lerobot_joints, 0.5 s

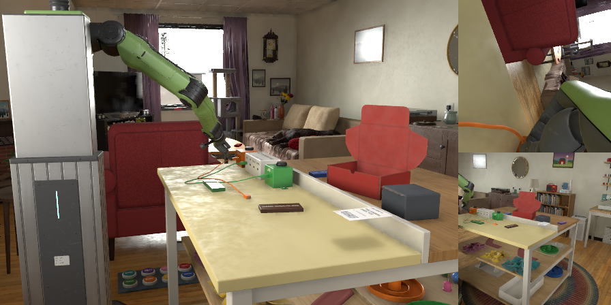R joints -21 54 74 -14 15, 381 -627 47, 14 -64 -75, 98 17 3, 0, tips 19 37 124, 17 50 125, 7 44 66, -10 42 59. Torso joints 802. Base. Camera -1499 -368 387, 98 -13 -17, -14 -99 -1
{"j1.pos": -20.8, "j2.pos": 54.5, "j3.pos": 74.1, "j4.pos": -14.4, "j5.pos": 15.3, "grip.pos": 0, "thumb_x.pos": 19.4, "thumb_y.pos": 36.9, "thumb_z.pos": 124.4, "index_x.pos": 16.8, "index_y.pos": 50.1, "index_z.pos": 125.2, "middle_x.pos": 6.6, "middle_y.pos": 44.1, "middle_z.pos": 66.3, "ring_x.pos": -9.8, "ring_y.pos": 42.2, "ring_z.pos": 58.8, "t1.pos": 802.2, "forward.pos": 0.0, "left.pos": 0.0, "turn_left.pos": 0.0}

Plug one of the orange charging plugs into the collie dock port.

{"j1.pos": -20.7, "j2.pos": 55.2, "j3.pos": 73.1, "j4.pos": -13.8, "j5.pos": 15.7, "grip.pos": 0, "thumb_x.pos": 18.7, "thumb_y.pos": 64.4, "thumb_z.pos": 112.5, "index_x.pos": 22.3, "index_y.pos": 23.2, "index_z.pos": 110.8, "middle_x.pos": 6.6, "middle_y.pos": 45.1, "middle_z.pos": 63.9, "ring_x.pos": -9.8, "ring_y.pos": 42.3, "ring_z.pos": 57.6, "t1.pos": 802.2, "forward.pos": 0.0, "left.pos": 0.0, "turn_left.pos": 0.0}
